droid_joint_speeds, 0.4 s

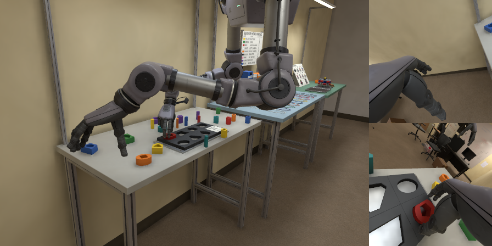R joints -12 11 93 48 -73 -83, 310 -236 902, 1 0 -100, 26 97 1, 75, tips 15 2 124, 25 92 126, 5 92 126, -12 42 60, -27 39 55. L joints -3 20 105 22 -58 -7, 493 357 1074, 12 3 -99, -98 18 -11, 96, tips 15 12 123, 26 -105 124, 5 -106 125, -16 -106 122, -40 -102 103. Torso joints 726. Base. Camera 329 972 1340, -7 -95 -31, -100 7 2

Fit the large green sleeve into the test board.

[0.33, -0.05, -0.08, -0.18, 0.06, 0.57, 0.24, 0.000, 0.000, 0.000, 0.001, -0.004, 0.000, 0.000, -0.005, 0.000, 0.001, -0.003, 0.011, 0.001, -0.002, 0.008, 0.00, 0.00, 0.00, 0.00, 0.00, 0.00, 0.00, 0.000, 0.000, 0.000, 0.000, 0.000, 0.000, 0.000, 0.000, 0.000, 0.000, 0.000, 0.000, 0.000, 0.000, 0.000, 0.000, 0.000, 0.000, 0.000]
